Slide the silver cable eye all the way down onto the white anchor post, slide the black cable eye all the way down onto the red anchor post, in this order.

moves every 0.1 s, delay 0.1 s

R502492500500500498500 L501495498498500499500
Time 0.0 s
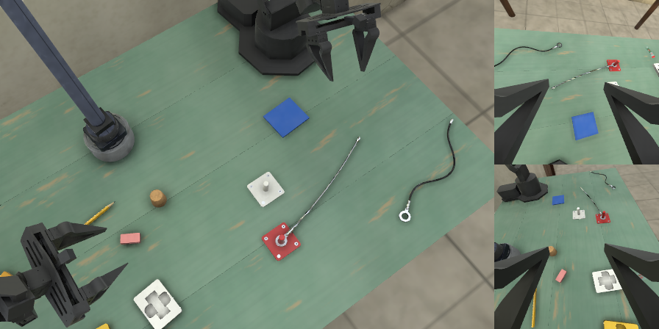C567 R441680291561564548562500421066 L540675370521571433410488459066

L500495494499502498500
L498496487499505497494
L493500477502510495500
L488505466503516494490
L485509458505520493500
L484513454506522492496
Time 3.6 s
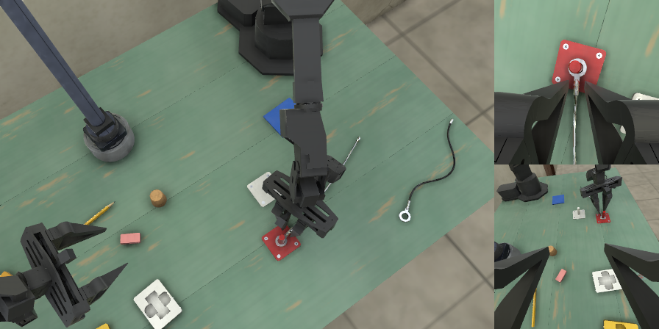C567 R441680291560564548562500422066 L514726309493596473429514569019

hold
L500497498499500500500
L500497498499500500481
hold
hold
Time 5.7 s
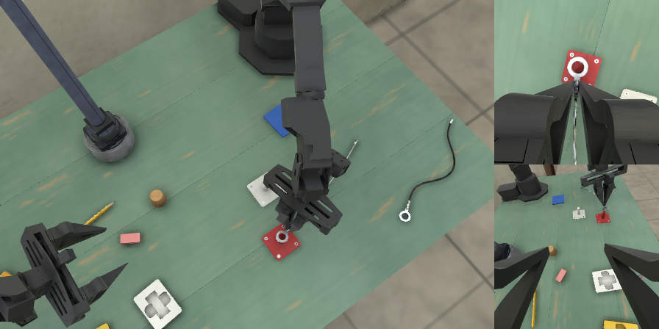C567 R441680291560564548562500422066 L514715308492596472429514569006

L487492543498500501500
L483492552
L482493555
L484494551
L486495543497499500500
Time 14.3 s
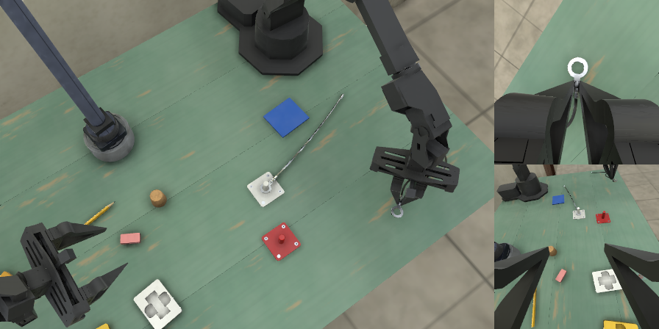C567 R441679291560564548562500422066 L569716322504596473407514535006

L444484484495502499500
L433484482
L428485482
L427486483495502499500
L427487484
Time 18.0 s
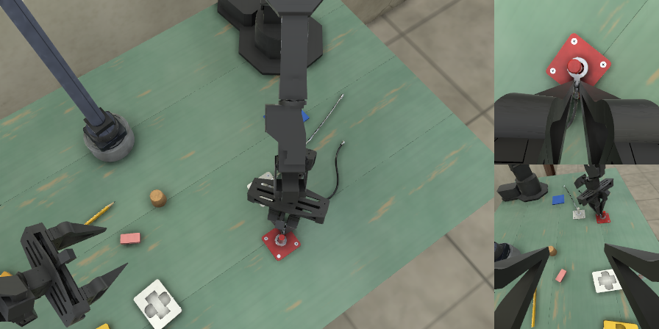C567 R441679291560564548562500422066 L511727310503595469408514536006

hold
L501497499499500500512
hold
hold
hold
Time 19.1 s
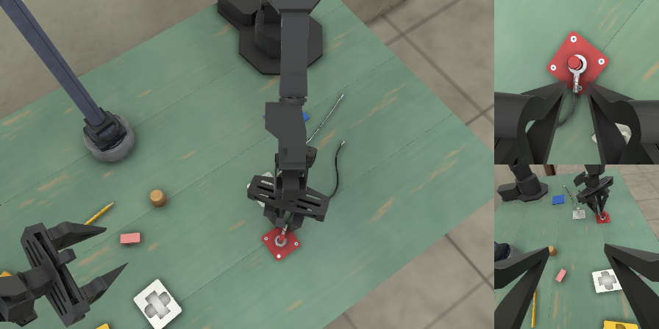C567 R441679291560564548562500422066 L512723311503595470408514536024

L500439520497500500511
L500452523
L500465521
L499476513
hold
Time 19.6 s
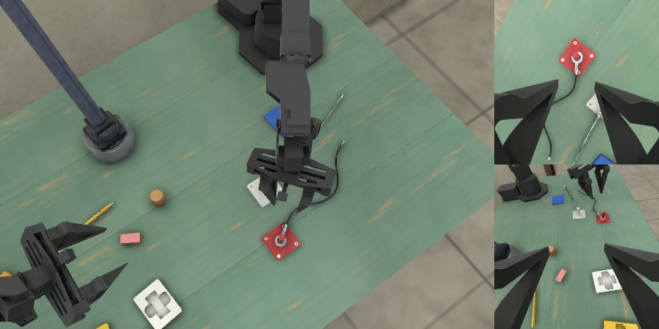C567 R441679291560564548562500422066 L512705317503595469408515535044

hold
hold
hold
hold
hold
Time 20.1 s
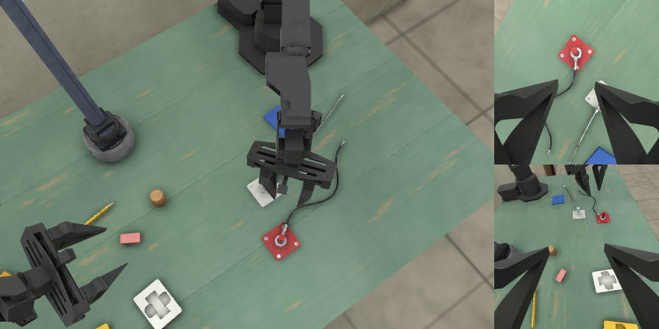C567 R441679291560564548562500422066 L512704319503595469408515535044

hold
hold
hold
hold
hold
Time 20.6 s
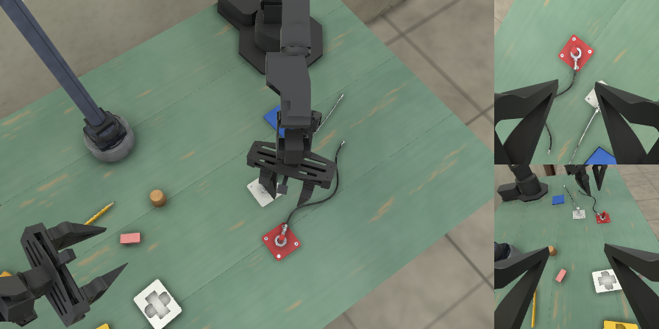C567 R441679291560564548562500422066 L512704319503595469408515535044

done
